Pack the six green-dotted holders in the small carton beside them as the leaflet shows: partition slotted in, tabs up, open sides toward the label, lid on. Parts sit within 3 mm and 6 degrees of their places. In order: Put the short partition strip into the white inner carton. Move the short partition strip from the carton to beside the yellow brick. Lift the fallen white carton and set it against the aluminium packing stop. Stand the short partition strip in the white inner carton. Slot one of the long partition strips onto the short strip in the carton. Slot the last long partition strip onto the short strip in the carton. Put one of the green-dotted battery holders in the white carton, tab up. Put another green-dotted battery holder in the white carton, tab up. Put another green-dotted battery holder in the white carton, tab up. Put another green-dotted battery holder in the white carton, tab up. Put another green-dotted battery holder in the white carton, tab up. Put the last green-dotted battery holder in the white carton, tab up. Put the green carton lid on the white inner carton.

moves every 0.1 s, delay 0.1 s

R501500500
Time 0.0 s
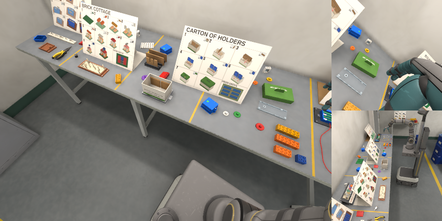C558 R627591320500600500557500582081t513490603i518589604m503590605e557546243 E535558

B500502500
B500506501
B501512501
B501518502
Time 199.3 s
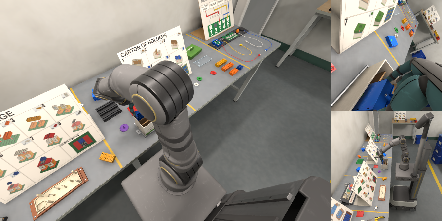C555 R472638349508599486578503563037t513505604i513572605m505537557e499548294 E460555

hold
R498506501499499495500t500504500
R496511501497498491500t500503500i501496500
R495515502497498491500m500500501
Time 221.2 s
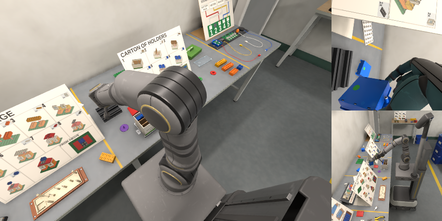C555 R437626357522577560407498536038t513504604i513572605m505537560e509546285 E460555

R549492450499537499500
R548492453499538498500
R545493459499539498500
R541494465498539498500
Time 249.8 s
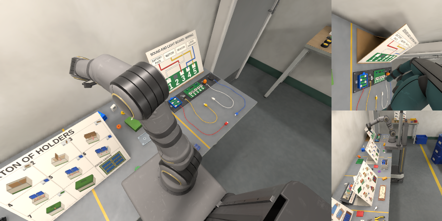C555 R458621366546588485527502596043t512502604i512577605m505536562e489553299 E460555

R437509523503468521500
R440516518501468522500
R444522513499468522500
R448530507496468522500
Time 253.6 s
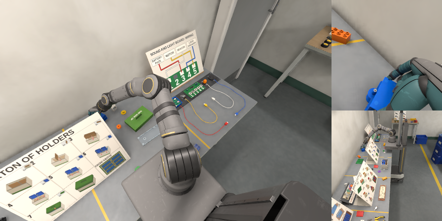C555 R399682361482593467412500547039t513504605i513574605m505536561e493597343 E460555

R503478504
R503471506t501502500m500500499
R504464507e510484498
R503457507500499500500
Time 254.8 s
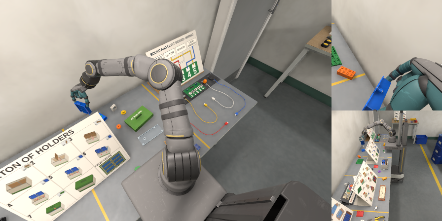C555 R400634357488593464405500531038t513505604i513573605m505536560e501576336 E460555

R503434463499482500500
R505437457500482500500
R507442451499481500500e501485488
R509447446499481500500e501486488
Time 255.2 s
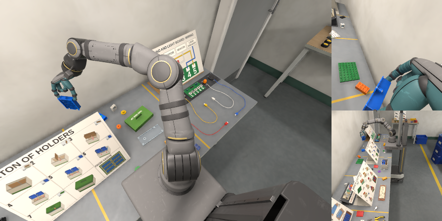C555 R402608342497593463400500508038t513505604i513573605m505536560e502568330 E460555

R512455442499480500500e503487488
R514462437499480500500e504486487
R517470433499480500500e506487487
R519478431499480499500
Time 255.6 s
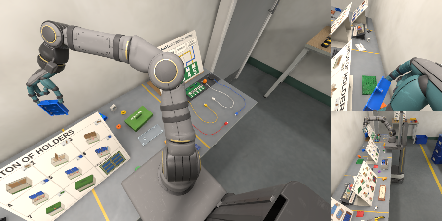C555 R405593324505593463401500487038t513505604i513573605m505536560e503564326 E460555

R520485429499481499500
R521491428499481499500
R522496427499481500500
R523501428499481500500
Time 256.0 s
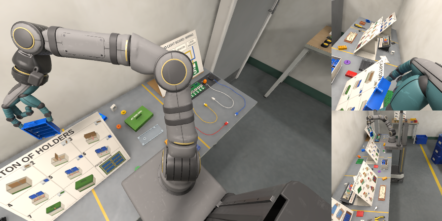C555 R413587296515593465408501461038t513505604i513573605m505536560e507558321 E460555

R523505429498482500500
R523508431498483499500
R521508439499485500500
R517507451499488500500
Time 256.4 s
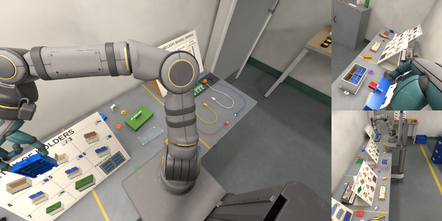C555 R422589271523592469418501442038t513505604i513573605m505536560e507557318 E460555

R511504469499492500500
R506502485
hold
hold
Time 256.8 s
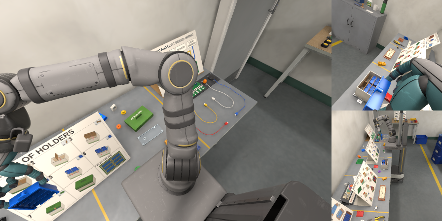C555 R425590260525592471424500435038t513505604i513574605m505536560e506556317 E460555

R500499501
hold
B498502500
B492509500
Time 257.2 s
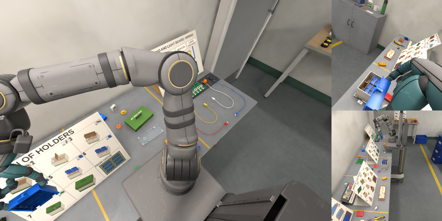C555 R425590260525592470424500435038t513505604i513573605m505536560e506556317 E460555

B484519500
B476529500
B469538500
B463545500
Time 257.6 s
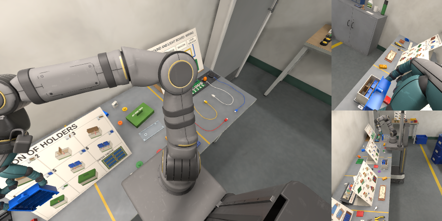C555 R425590260525592470424500435038t513505604i513573605m505536560e505557317 E460555

B459549499
B457551499
B457550500
B460548500
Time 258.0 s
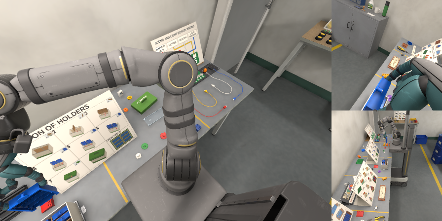C555 R425590260525592470424500435038t513505604i513573605m505536560e506556317 E460555

B464543500
B470536500
B477527500
B486517500
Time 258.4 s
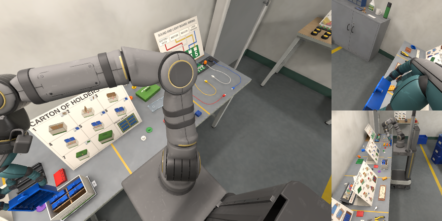C555 R425590260526592471424500435038t513505604i513574605m505536560e506556318 E460555

hold
hold
hold
hold
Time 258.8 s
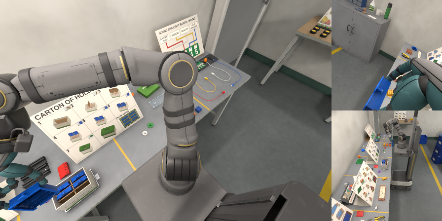C555 R425590260525592470424500435038t513505604i513573605m505536560e506557317 E460555

R499501500
R494508506
R488518511
R483534516
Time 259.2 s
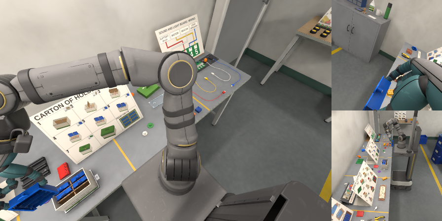C555 R425591261525592470424500435038t513505604i513573605m505536560e505557318 E460555

R481548519
R483560520
R486566518
R488570516
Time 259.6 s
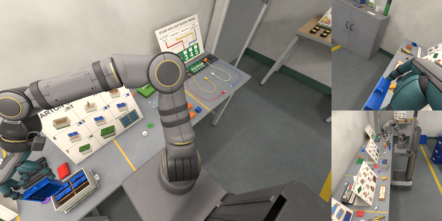C555 R418606266526592470424500435038t513505604i513574605m505536560e500560321 E460555

R489570514
R491568513
R492564511
R494553509
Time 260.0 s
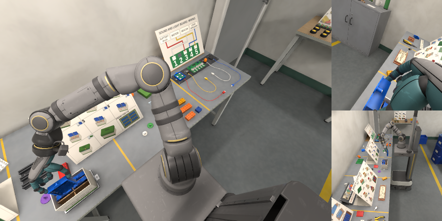C555 R414631271526592470424500435038t513505604i513573605m505536560e492568328 E460555

R496540507
R498522504
hold
R500501501
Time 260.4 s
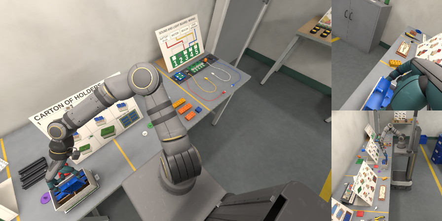C555 R412648274526592470424500435038t513505604i513573605m505536560e487575331 E460555

hold
hold
R499505500501499499500t501504500i500496500
R498511499502498498500m500500499
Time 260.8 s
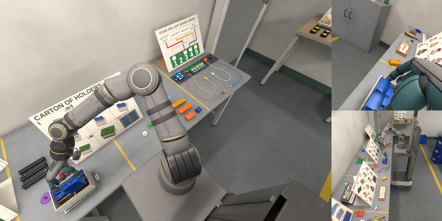C555 R412648274526592471424500435037t513505604i513573605m505536560e486575331 E460555

R498516498502499497500t501505500i500495500
R499517499502500497500m500500498
R500516500502500498500
R500514501t500504500
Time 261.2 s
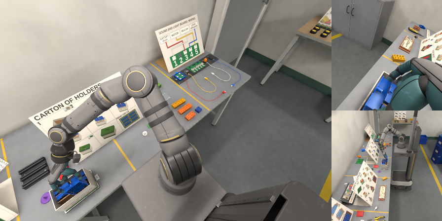C555 R412654273529592473425504434037t514505604i512573605m505536558e483577330 E460555

R500512501501500499500
R501509500
R501507500
R501506501500500501500
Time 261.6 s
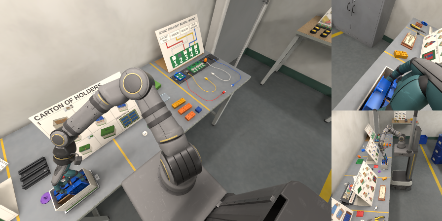C555 R412658273530592474425506434037t514505604i512573605m505536557e481579330 E460555

R501505501499500502500
R502503502498500503500
hold
R501500501499500502500
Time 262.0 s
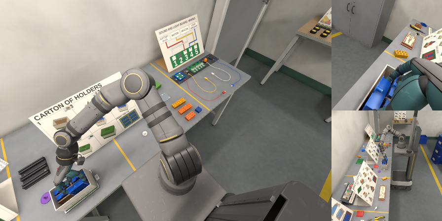C555 R412660274528592473425503434037t514505604i512573605m505536557e481580331 E460555

hold
hold
hold
R502505501499500501500t499504500
R503511501498500502500t499503500i501496500
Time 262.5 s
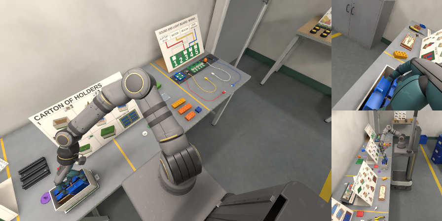C555 R412660274527592472425502434037t514505604i512573605m505536557e482580332 E460555

R502515502497500501500m500500501
R500513502496500500500t499502500i500498500
R500508502497500499500t500501500i499499500m500500501
Rt501500500i499501500m500500499
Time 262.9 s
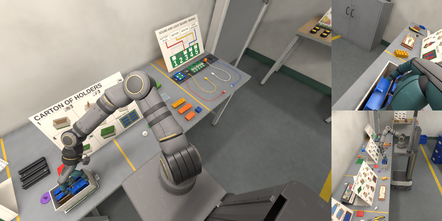C555 R412665274526591469425499434037t513505604i513573605m505536558e481584334 E460555

Rt501499500i500501500m500500499
Rt500498500i500502500
Rt500497500i500503500
Ri500503500
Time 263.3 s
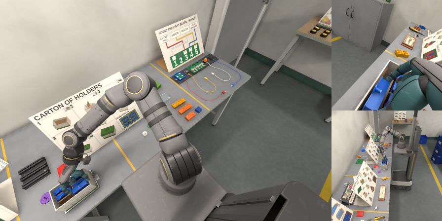C555 R413665274527591468425499434040t513504604i512575605m505536557e481586334 E460555

R500500500m500500502
Rm500500504
hold
Rm500500503
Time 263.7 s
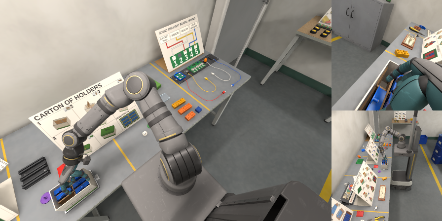C555 R412665274527591468425499434043t513501604i512577605m505536560e481586334 E460555

hold
hold
R500490501
R500480503
R498467513500503500500
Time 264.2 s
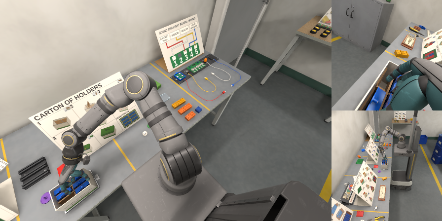C555 R412664274527591468425499434043t513501604i512577605m505536562e481586334 E460555

R495460525500508500500
R492455540500513500500
R490453550500516500500
R489453556500517500500
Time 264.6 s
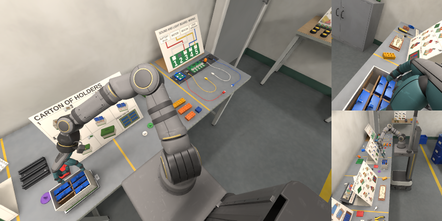C555 R410650283523591466418499442043t513501604i512577605m505536562e488578334 E460555

R489453558501519500500e525484497
R490453558501520500500
R492453559501522500500
R494453559501523500500
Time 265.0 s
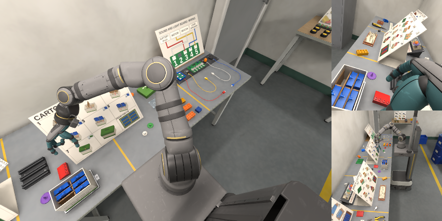C555 R406633304514592463407499463043t513501604i512577605m505536562e497572333 E460555

R496454560501525500500
R500456560501528500500
R504458560501532500500
R511463556501535500500
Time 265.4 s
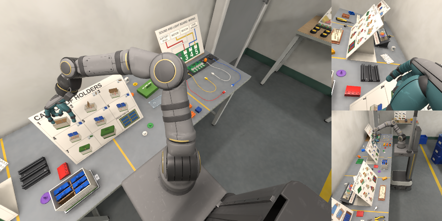C555 R404617325502592461400500494043t513501604i512577605m505536562e504565328 E460555

R516470549501536499500
R518479539501533499500
R517486529501528499500
R511492518501518500500
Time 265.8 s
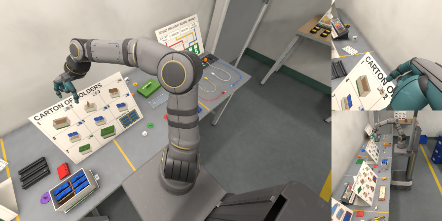C555 R410606343485592465408500540043t513501604i512577605m505536562e510555315 E460555

hold
hold
hold
hold
hold
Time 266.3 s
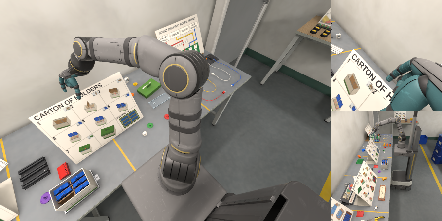C555 R411605345482593467412500547043t513501604i512577605m505536562e511553312 E460555

hold
B502498500
B507491500
B516481500
B524470500
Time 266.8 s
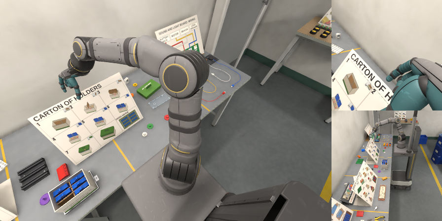C555 R411605345483593467411500546043t513501604i512577605m505536562e511553314 E460555

B532462500
B537455500
B541451500
B542448500
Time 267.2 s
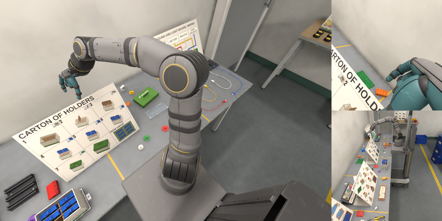C555 R411605345482593467411500546043t513501604i512577605m505536562e511553313 E460555

B542449501
B539452501
B535457500
B530464500
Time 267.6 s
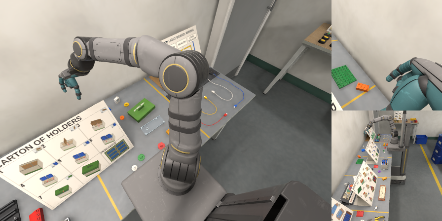C555 R411605345482593467411500546043t513501604i512577605m505536562e511553312 E460555

B523472500
B514482500
hold
hold
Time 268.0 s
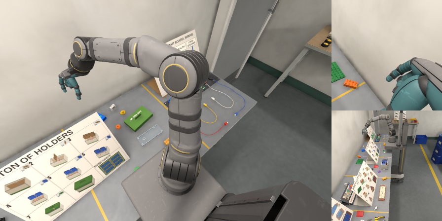C555 R411605345482593466411500546043t513501604i512577605m505536562e511553311 E460555

hold
hold
hold
hold
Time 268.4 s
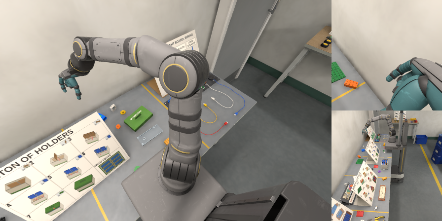C555 R411605345482593467411500546043t513501604i512577605m505536562e511553312 E460555

hold
R495501512
R490506525
R483519539
R478535544
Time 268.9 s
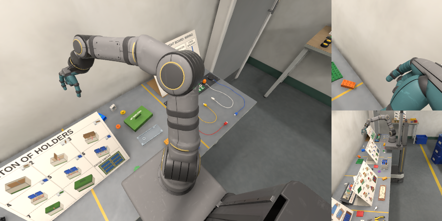C555 R409606350483593467411500546043t513501604i512577605m505536562e509555316 E460555

R478554538
R480567528
R486574515
R490577507
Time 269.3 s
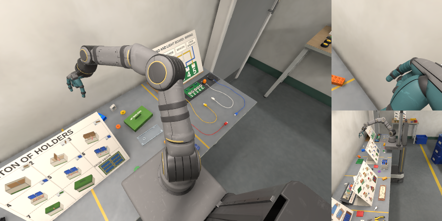C555 R401625362483592466411501546043t513501604i512577605m505536562e501566329 E460555

R494578500
R496579497i500499500
R498577496
R499573495
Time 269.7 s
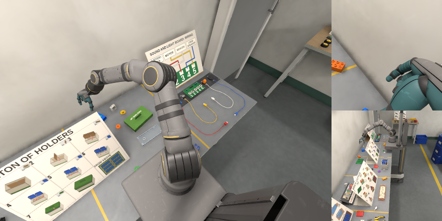C555 R399657362483593466411500546043t513501604i512577605m505536562e495581338 E460555

R499560496
R499545496
R500526498
hold
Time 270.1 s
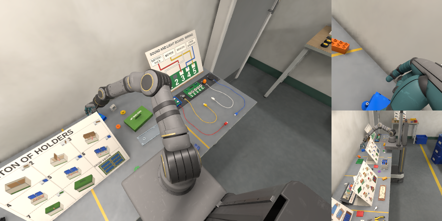C555 R398675361483593466411500546043t513501604i512577605m505536562e493591341 E460555

hold
hold
R500511501500501500500
R499522501
R499527501500501500500
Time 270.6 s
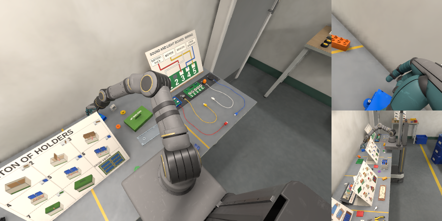C555 R398676361482593467412500547043t513501604i512577605m505536562e492592342 E460555

R500523501
R500517500
R500512500
R500506500
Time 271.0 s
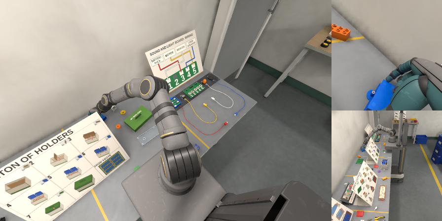C555 R398685361482593467412500547043t513501604i512577605m505536562e490599343 E460555

hold
hold
hold
Rt499506500i500494500
hold
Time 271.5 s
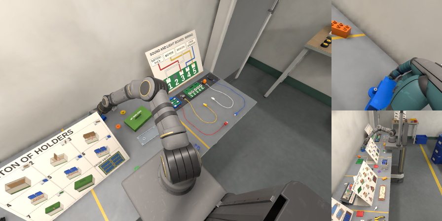C555 R398686361482593467412500547043t513501604i512577605m505536562e490599343 E460555

Ri501494500
Rt500502500i500497500
Rm500500499
hold
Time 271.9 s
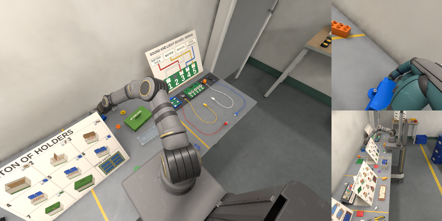C555 R398686361482593467412500547039t512504604i513573605m505536562e490599343 E460555

Rm500500498
hold
R501495500
R501487502
R502478504
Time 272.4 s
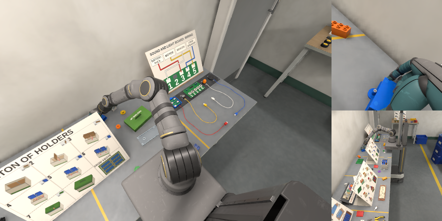C555 R398686361482593467412500547039t512504604i512573605m505536560e491598343 E460555

R504472506
R505465506
R504457507
R501449504500499500500
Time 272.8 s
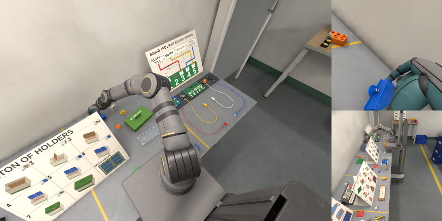C555 R399677363482593467412500548039t512504604i512573605m505536560e493593342 E460555

R497442501500496500500e508475492
R491436497500492500500t501504500i501497500
R485432494500487500500
R481429491500484500500
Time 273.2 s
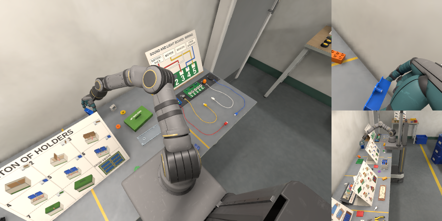C555 R398658364483593467410500544038t513504604i512573605m505536560e495583339 E460555

R481428486499482500500
R483429480499482500500
R486431472499481500500
R490435464499481500500
